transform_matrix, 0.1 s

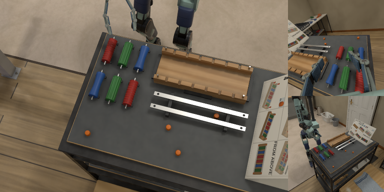R 473 -2 227, 73 48 -50, 55 -83 1, 84. Camera 1131 452 1485, -32 -19 -93, -39 92 -6
matrix: 0.412 0.552 0.725 0.473 0.279 -0.834 0.476 -0.002 0.867 0.006 -0.498 0.227; gripper: 0.084

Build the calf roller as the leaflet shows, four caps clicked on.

matrix: 0.537 0.430 0.726 0.487 0.245 -0.903 0.354 -0.003 0.807 -0.012 -0.590 0.203; gripper: 0.074
